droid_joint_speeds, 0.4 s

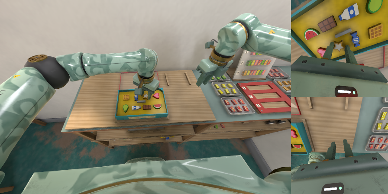R joints 103 62 -92 114 -124 110 2, 452 -293 146, 0 0 -100, 25 -97 0, 25. L joints 91 7 -92 90 115 -105 78, 455 -27 67, 0 0 -100, 61 79 0, 36. Torso joints 284. Base. Camera 159 -5 487, 56 -4 -83, -7 -100 0

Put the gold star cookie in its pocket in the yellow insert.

[0.00, 0.00, 0.00, 0.00, 0.00, 0.00, 0.00, 0.77, 0.00, 0.00, 0.00, 0.00, 0.00, 0.00, 0.00, 0.54, 0.000, 0.000, 0.000, 0.000]
